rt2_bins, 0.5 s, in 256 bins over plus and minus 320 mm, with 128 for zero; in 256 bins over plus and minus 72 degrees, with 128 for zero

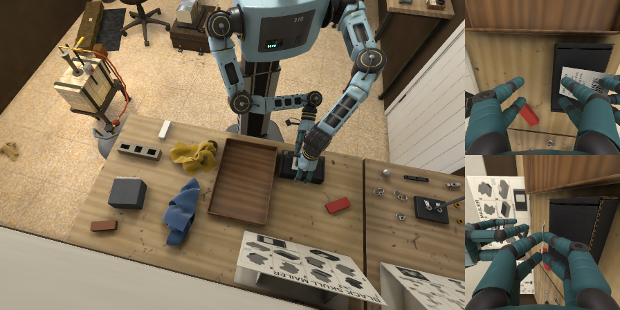R 455 19 121, 78 -37 -50, -45 21 -87, 0, tips 18 -5 131, 19 7 131, -19 5 131, -19 -7 131. L 547 -22 136, 8 -4 -100, -91 42 -9, 55, tips 19 36 131, 19 -35 131, -19 -35 131, -19 35 131. Base. Camera 868 -375 1054, -45 10 -89, 24 97 -1

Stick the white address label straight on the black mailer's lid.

0 127 129 118 128 128 129 255 128 128 128 128 128 128 128 128 128 128 128 128 126 130 119 128 128 128 128 128 128 128 128 128 128 128 128 128 128 128 128 128 128 128
